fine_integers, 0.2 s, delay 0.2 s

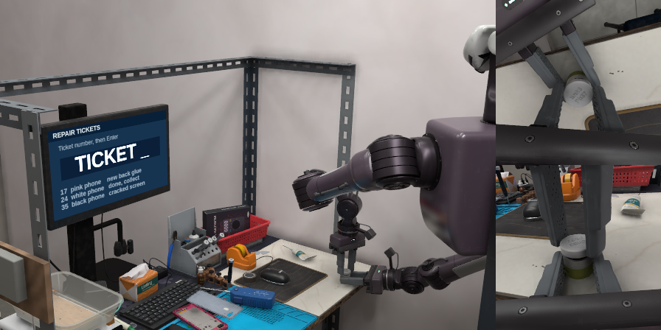R 536 160 19, 50 85 -16, 86 -50 0, 31. L 536 161 50, -1 0 -100, -44 90 0, 33. Camera -1103 719 850, 95 -14 -26, -14 -99 2
53553,16005,1902,-17279,-9945,-14776,3055,53646,16146,4976,7042,-30560,-15,3304

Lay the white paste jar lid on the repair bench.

53482,16055,1869,-17281,-9986,-14740,0,53673,16165,5461,7299,-30576,-76,0
